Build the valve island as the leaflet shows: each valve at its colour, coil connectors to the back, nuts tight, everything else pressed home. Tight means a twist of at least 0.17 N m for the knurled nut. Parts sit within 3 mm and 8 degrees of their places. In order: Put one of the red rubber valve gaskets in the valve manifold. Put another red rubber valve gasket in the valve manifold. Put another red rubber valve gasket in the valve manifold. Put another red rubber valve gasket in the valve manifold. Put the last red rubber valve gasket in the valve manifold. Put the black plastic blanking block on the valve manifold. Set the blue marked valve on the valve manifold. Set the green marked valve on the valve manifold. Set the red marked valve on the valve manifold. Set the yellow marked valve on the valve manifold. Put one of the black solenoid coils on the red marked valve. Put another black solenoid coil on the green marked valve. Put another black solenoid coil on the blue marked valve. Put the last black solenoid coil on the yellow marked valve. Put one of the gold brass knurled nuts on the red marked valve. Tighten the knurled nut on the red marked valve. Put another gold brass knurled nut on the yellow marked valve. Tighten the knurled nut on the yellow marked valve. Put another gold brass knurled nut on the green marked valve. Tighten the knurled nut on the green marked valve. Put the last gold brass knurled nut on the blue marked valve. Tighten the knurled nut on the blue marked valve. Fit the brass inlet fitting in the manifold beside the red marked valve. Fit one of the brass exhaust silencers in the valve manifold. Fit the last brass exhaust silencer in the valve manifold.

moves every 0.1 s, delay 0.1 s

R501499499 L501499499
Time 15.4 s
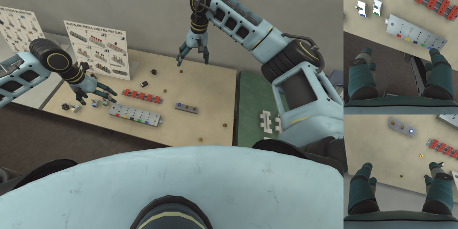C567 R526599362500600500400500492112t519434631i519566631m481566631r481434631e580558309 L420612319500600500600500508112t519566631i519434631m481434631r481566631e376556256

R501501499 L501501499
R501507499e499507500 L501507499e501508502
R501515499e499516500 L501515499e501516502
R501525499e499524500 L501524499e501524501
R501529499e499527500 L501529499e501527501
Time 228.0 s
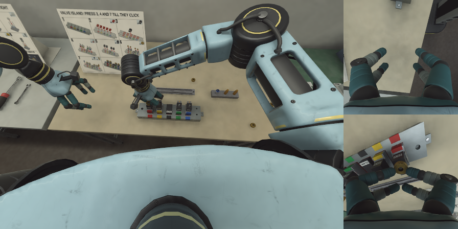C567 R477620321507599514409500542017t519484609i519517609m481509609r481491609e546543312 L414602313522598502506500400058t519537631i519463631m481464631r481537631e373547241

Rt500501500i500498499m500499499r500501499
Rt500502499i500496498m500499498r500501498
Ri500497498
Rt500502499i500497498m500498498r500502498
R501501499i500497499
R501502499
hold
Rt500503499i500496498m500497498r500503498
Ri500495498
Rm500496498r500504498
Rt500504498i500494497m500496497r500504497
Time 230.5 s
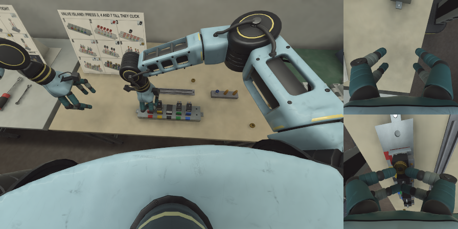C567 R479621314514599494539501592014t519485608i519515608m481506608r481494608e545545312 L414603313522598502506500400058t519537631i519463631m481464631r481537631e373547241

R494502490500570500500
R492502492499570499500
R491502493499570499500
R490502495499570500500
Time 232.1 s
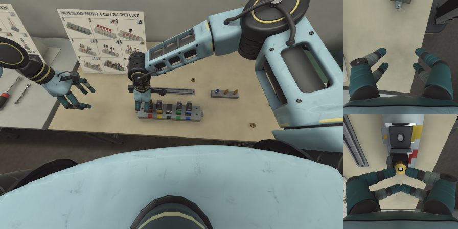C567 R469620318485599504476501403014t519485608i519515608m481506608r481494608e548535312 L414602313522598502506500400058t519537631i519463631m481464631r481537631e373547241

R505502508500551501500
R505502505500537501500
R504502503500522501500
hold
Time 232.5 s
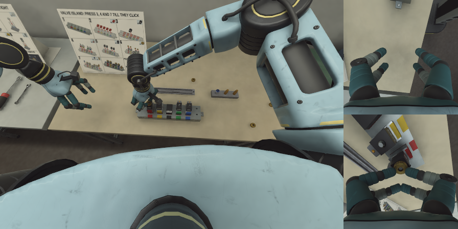C567 R471620320488599510435500424014t519485608i519515608m481506608r481494608e546532311 L414602313522598502506500400058t519537631i519463631m481464631r481537631e373547241

R502502500500505500500
hold
hold
hold
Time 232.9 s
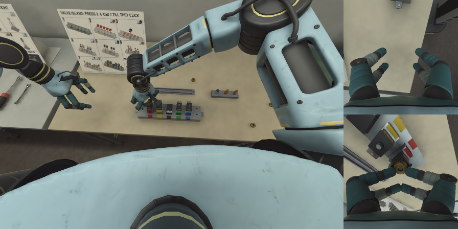C567 R471620320489599510431500427014t519485608i519515608m481506608r481494608e546532310 L414602313522598502506500400058t519537631i519463631m481464631r481537631e373547241

Rt500502499i500496499m500498499r500502499
R501501499t500501500i500499500m500499500r500501500
R501500499t500499500i500501500m500501500r500499500
R501500499501498500500t500497500i500503500m500503500r500497500
R500499498501491500500t500494500i500506500m500505499r500495499
R499499497501481500500t500491501i500510501m500513500r500487500
R498499494500463501500t500496501i500507501m500512501r500488501
R497499491500445501500i500502501m500510501r500490501
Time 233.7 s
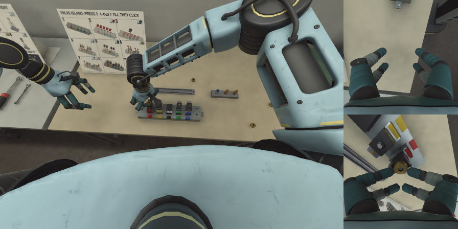C567 R470620319488599510440501420028t519478609i519522608m481514608r481486608e546533311 L414602313522598502506500400058t519537631i519463631m481464631r481537631e373547241

R498499488500432500500i500499500
R499500487500424500500t500501500i500498500
R502500486500421500500
R505500486500419501500
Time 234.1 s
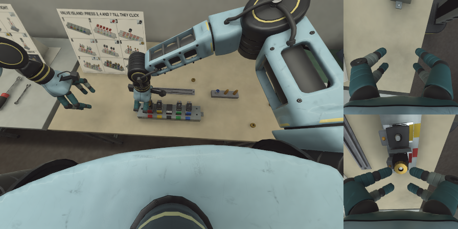C567 R469620316485599501497500400028t519478609i519522609m481521609r481479609e549537312 L414602313522598502506500400058t519537631i519463631m481464631r481537631e373547241

R508500487500419501500
R511499489500419501500
R513499491500419500500
R514499494500419500500e493506499
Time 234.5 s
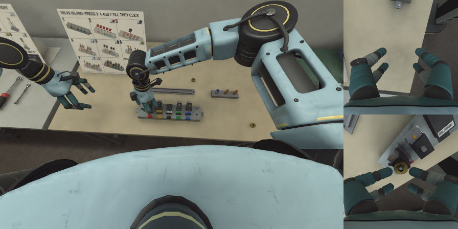C567 R472620312491599488581500442027t519478609i519522609m481522609r481478609e550543313 L414602313522598502506500400058t519537631i519463631m481464631r481537631e373547241

R514500496500419500500
R515500500500419500500
R514499503500419500500
R514500506500419500500
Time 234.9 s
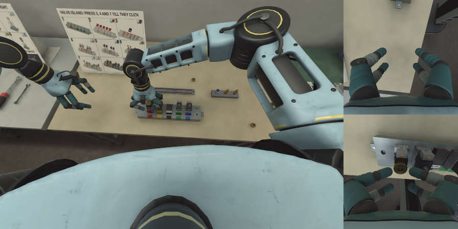C567 R475620311502599485599500515027t519478609i519522609m481522609r481478609e548544313 L414602313522598502506500400058t519537631i519463631m481464631r481537631e373547241

R512500508500419500500
R509500510500419500500
R506499512500419500500
R504499513500419500500
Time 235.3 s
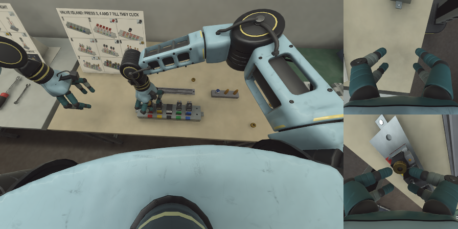C567 R479620314513599492552501585027t519478609i519522609m481522609r481478609e546545312 L414602313522598502506500400058t519537631i519463631m481464631r481537631e373547241

R501499513501419500500e496493499
R498500512501420500500
R495499511501422500500
R493499509501426499500
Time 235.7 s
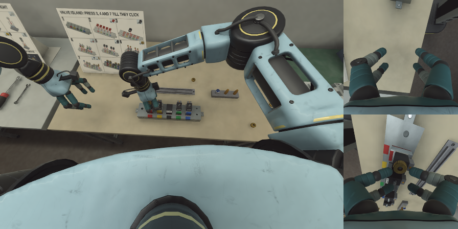C567 R480620319514599506458500591027t519478609i519522609m481522609r481478609e546543312 L414602313522598502506500400058t519537631i519463631m481464631r481537631e373547241

R493499506501440500500
R495499503500456500500
R497500501500474500500
hold
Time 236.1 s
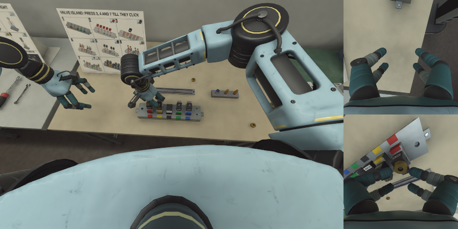C567 R477620321508599513414500551027t519478609i519522609m481522609r481478609e546542312 L414602313522598502506500400058t519537631i519463631m481464631r481537631e373547241

hold
hold
hold
hold
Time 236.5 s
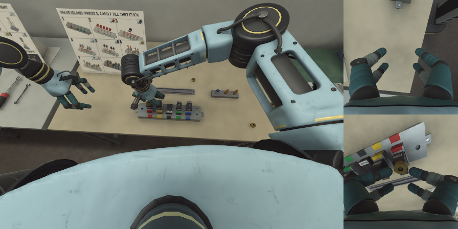C567 R477620321507599514409500541027t519478609i519522609m481522609r481478609e546542312 L414602313522598502506500400058t519537631i519463631m481464631r481537631e373547241

Rt500505500i500495500m500495500r500505500
hold
Rt500505500i500495500m500495500r500505500
Rt500505500i500495500m500495500r500505500
Rt500505500i500495500m500495500r500505500
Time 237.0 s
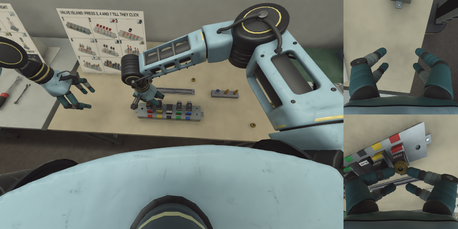C567 R477620321507599514409500541016t519484609i519516609m481516609r481484609e546542312 L414602313522598502506500400058t519537631i519463631m481464631r481537631e373547241

Rt500499500i500495500m500495500r500505500
Ri500501500m500495500r500505500
Rm500495500r500505500
R502500499m500495500r500505500
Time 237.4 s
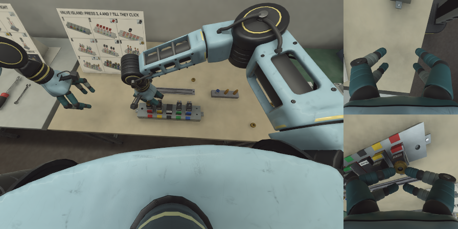C567 R477620321507599514409500541015t519484609i519515609m481511609r481489609e546542312 L414602313522598502506500400058t519537631i519463631m481464631r481537631e373547241

Rm500495500r500505500
Rm500495500r500505500
Rt500502499i500497499m500499499r500501499
Rt500503498i500495497m500498497r500502497
hold
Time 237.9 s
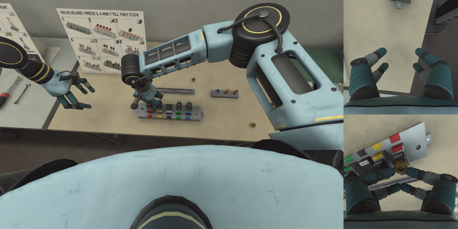C567 R477620321507599514409500541017t519483609i519516609m481507610r481493610e547542312 L414602313522598502506500400058t519537631i519463631m481464631r481537631e373547241

Rt500503499i500495498m500497497r500503497
Rm500497498r500503498
R501500499
R501501499i500495497
R501502499i500494497m500496498r500503498
Rt500503498r500504497
Rt500504498i500493496m500495497r500505497
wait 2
R502502499500507500500m500496497
R504502498500515500500
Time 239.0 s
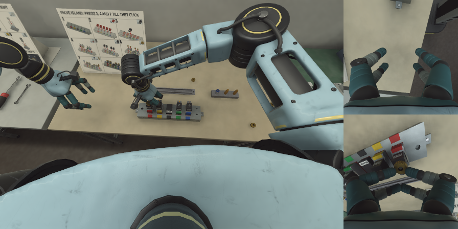C567 R477620321507599514409500542014t519485608i519515609m481506608r481494608e546542312 L414602313522598502506500400058t519537631i519463631m481464631r481537631e373547241

R506502497500530500500i500494497r500504498
R508502495500544500500t500503499m500497498r500503498
R508502493501555500500
R508502491501562499500
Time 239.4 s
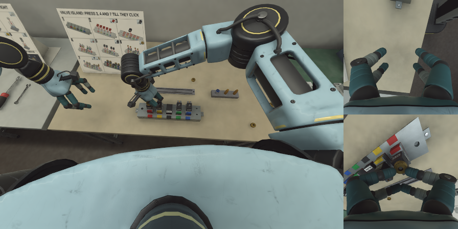C567 R478620320510599511427500568014t519485608i519515609m481506608r481494608e546543312 L414602313522598502506500400058t519537631i519463631m481464631r481537631e373547241

R507502489500565499500
R505502488500566499500
R503502488500567500500
R501502487500567500500
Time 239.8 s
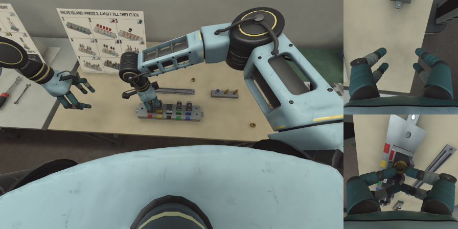C567 R480620317515599502487500599014t519485608i519515609m481506608r481494608e545544312 L414602313522598502506500400058t519537631i519463631m481464631r481537631e373547241

R499502488500567500500
R497502488500567499500e500500500
R495502489500567499500e500499500
R493502491499567499500e502499500
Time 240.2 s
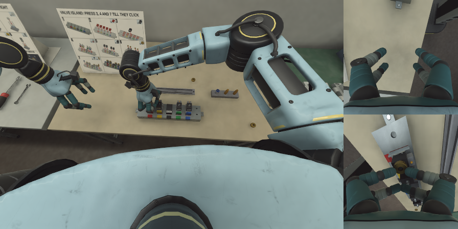C567 R479620314513599493548500588014t519485608i519515609m481506608r481494608e546545312 L414602313522598502506500400058t519537631i519463631m481464631r481537631e373547241

R492502492499567500500e504502501 Le500498501
R491502494499567500500
R490502496500567500500
R489502498500566500500
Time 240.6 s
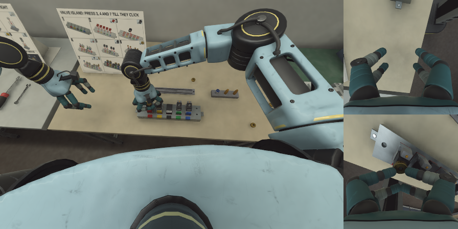C567 R476621311504599485596500526014t519485608i519515609m481506608r481494608e548545313 L414602313522598502506500400058t519537631i519463631m481464631r481537631e373547241

R489502500500566500500
R490502502499566500500
R490501505499567501500
R491501506499567501500
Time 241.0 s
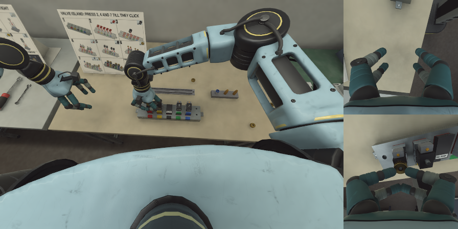C567 R473621311495599486594500465014t519485608i519515609m481506608r481494608e549544313 L414603313522598502506500400058t519537631i519463631m481464631r481537631e373547241

R493501508499567501500
R494502509499566501500
R497502510500564500500e497487498
R498502510500560500500e494485497
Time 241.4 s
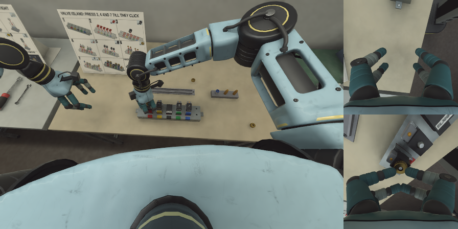C567 R470621314486599493548501412014t519485608i519515609m481506608r481494608e550542313 L414603313522598502506500400058t519537631i519463631m481464631r481537631e373547241

R500502508500548500500
R501501506500535501500
R501501503500521501500
hold
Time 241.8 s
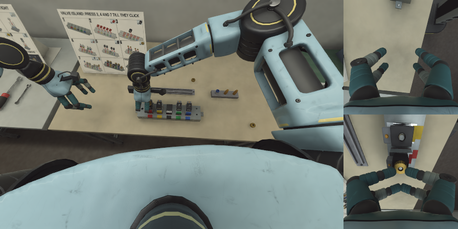C567 R469621317485599502490501400014t519485609i519515609m481506608r481494608e548537312 L414602313522598502506500400058t519537631i519463631m481464631r481537631e373547241

hold
hold
hold
hold
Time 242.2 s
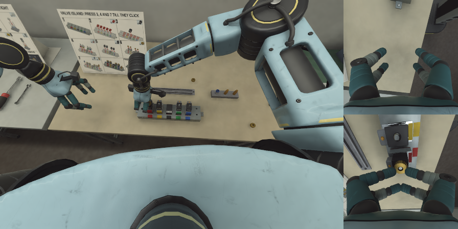C567 R469621317485599503484501401014t519485608i519515608m481506608r481494608e548536312 L414602313522598502506500400058t519537631i519463631m481464631r481537631e373547241

R501502500t500505496i500492495m500494495r500506495
R501503500t500508494i500488492m500490492r500510492
R502503500500503500500i500487492
R502503501500507500500
R502502502500515500500
R502502503500522500500
R503502504500527501500
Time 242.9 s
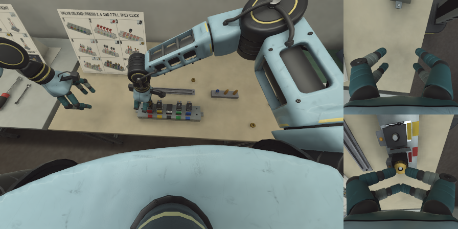C567 R469621318485599504476500403014t519485608i519515608m481505607r481495607e548536312 L414602313522598502506500400058t519537631i519463631m481464631r481537631e373547241

R503502505500530501500
R504502504500531501500
R504502504501529500500
R504502503501524500500
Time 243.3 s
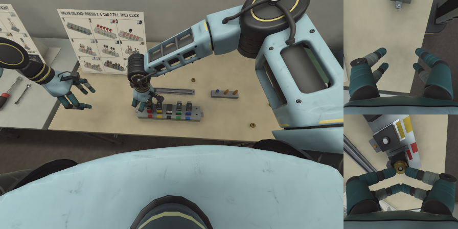C567 R470621319487599508447500415013t519485608i519514608m481505607r481495607e547534311 L414602313522598502506500400058t519537631i519463631m481464631r481537631e373547241

R503502502501518500500
hold
hold
R502502500500503500500
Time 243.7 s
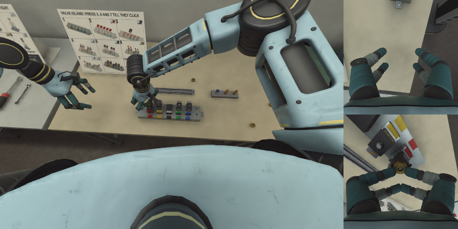C567 R471621320489599511433501426013t519485608i519514608m481505607r481495607e546533311 L414602313522598502506500400058t519537631i519463631m481464631r481537631e373547241

hold
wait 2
R501501500t500504497i500493496m500495496r500505496
Rt500499500i500499500m500499500r500499500
R501500500t500498500i500502500m500502500r500498500
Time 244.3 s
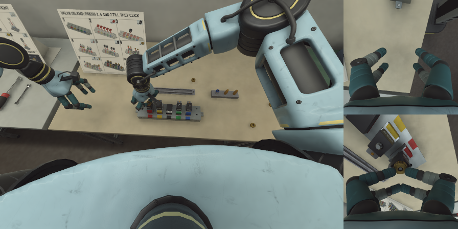C567 R471621320489599511432501427014t519485608i519514608m481505608r481495607e546533311 L414602313522598502506500400058t519537631i519463631m481464631r481537631e373547241

Rt500496500i500505500m500504500r500496500
Rt500493501i500508501m500512500r500489500
Rt500496501i500509501m500512501r500489501
Rt500499501i500503501m500510501r500491501
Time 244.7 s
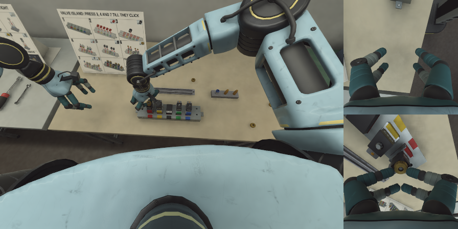C567 R471621320489599511431501427021t519481608i519518608m481510608r481490608e546533311 L414602313522598501506500400058t519537631i519463631m481464631r481537631e373547241

Ri500499501r500495501
R501498499t500499500i500500501m500505500r500495500
R502490499500499501500t500498500i500501500r500496500
R507481498500497501500
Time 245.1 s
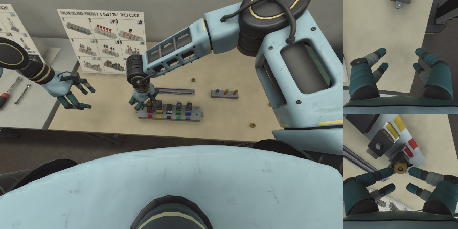C567 R471621320489599511431501427026t519479609i519521609m481520609r481481609e546533311 L414602313522598502506500400058t519537631i519463631m481464631r481537631e373547241

R524474495500486500500
R544473491500474500500
R563481488500463500500
R574491485500456500500
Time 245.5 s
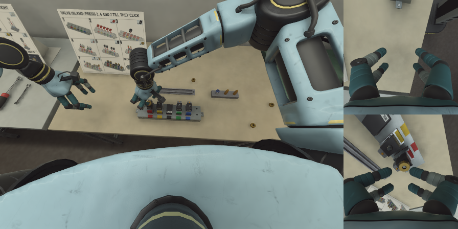C567 R476614319488599510440501420029t519478609i519523609m481522609r481478609e553529311 L414602313522598502506500400058t519537631i519463631m481464631r481537631e374547241

R579500484500452500500
R581506483500450499500e579505483
R581508483499449499500e577508476
R581509483499449499500
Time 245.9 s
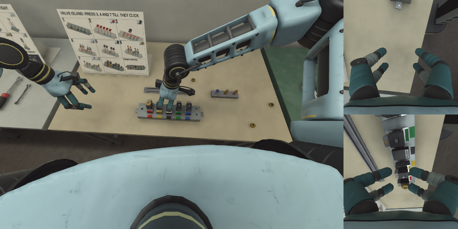C567 R502613314484599503491501400029t519478609i519523609m481522609r481478609e584529306 L414602313522598502506500400058t519537631i519463631m481464631r481537631e373547241

R581509483499450499500
R581509482500450499500
R581509482500450499500e566527448
R581509482500449499500e562535440
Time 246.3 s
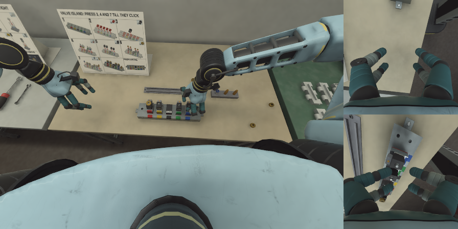C567 R524615309484599495537501407029t519478609i519523609m481522609r481478609e602532297 L414602313522598502506500400058t519537631i519463631m481464631r481537631e373547241

R581510483499449498500e555535436
R581510483499450498500e546536432
R582510483499450498500
R582510482500450498500
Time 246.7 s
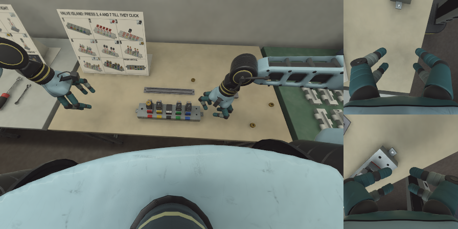C567 R548618304489599488580502440029t519478609i519523609m481522609r481478609e620543277 L414602313522598502506500400058t519537631i519463631m481464631r481537631e373547241

R582510482500450498500
R581509482500449498500
R581510482500449498500e505518431
R581510482500450498500e499517434
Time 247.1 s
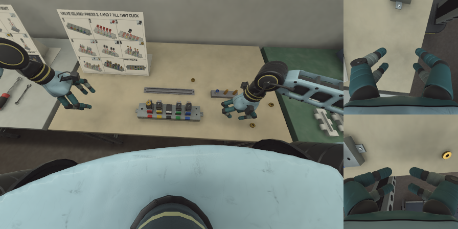C567 R573621299496599485599502490029t519478609i519523609m481522609r481478609e627551253 L414602313522598502506500400058t519537631i519463631m481464631r481537631e373547241

R579514482499451498500e495515441
R574519483499454498500
R562527485499462497500
R546532488500471498500
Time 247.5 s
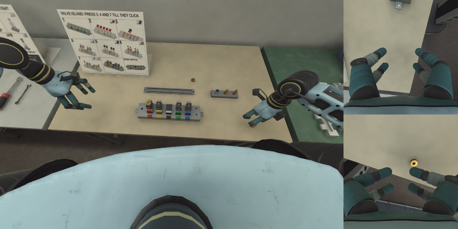C567 R598625294505599486591502541029t519478609i519523609m481522609r481478609e626556234 L414602313522598502506500400058t519537631i519463631m481464631r481537631e373547241

R529530492500482498500
R515524495
hold
R502507499
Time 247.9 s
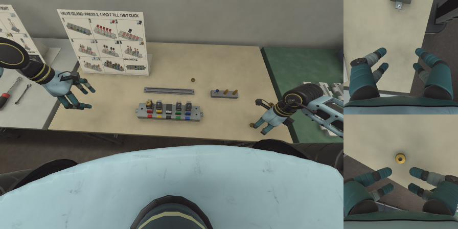C567 R610635291509599488578501563029t519478609i519523609m481522609r481478609e625555229 L414602313521598501506500400058t519537631i519463631m481464631r481537631e373547241

hold
hold
hold
hold
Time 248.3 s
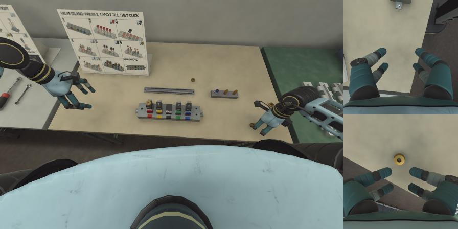C567 R610636291510599488577500564029t519478609i519523609m481522609r481478609e625555230 L414602313521598501506500400058t519537631i519463631m481464631r481537631e373547241

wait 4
R499500499
hold
hold
hold
R499504499
R498508498
R498515498e502496510
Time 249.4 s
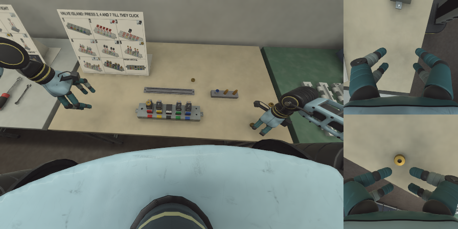C567 R609637291510599488577500564029t519478609i519523609m481522609r481478609e625555230 L414602313521598502506500400058t519537631i519463631m481464631r481537631e373547241

R498518498e503493513
R499517499e503492515
R499513499e503491511
Re501496508
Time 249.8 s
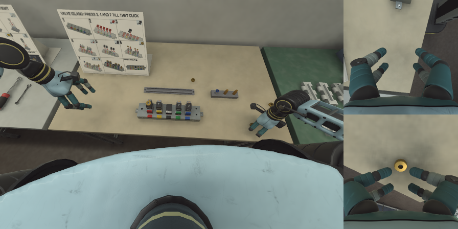C567 R609642291510599487577500564029t519478609i519523609m481522609r481478609e627552234 L414602313521598501506500400058t519537631i519463631m481464631r481537631e373547241

R500503499
hold
hold
Rt500505500i500495500m500495500r500505500
hold
